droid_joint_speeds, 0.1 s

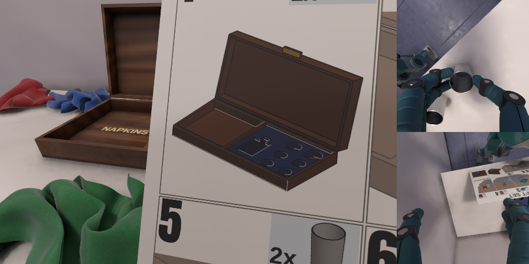R joints 11 146 13 79 -34 109 98, 310 -393 476, 0 0 -100, 0 100 0, 126, tips 0 -75 146, 12 74 147, -12 74 147. L joints 69 133 -98 133 -85 52 63, 171 502 50, 0 0 -100, 61 79 0, 30, tips 0 23 145, 12 -23 146, -12 -24 146. Torso joints 482. Base. Head 17 29. Camera 195 27 205, 84 26 -48, 30 -96 0

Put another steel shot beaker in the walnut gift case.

[0.00, 0.00, 0.00, 0.00, 0.00, 0.00, 0.00, 0.00, 0.000, 0.000, 0.000, 0.000, 0.000, 0.000, 0.000, 0.000, 0.000, 0.02, 0.07, 0.08, 0.02, 0.08, 0.09, -0.05, 0.88, 0.000, 0.000, 0.000, 0.000, 0.000, 0.000, 0.000, 0.000, 0.000, 0.000, 0.000, 0.000, 0.00, 0.00, 0.00]
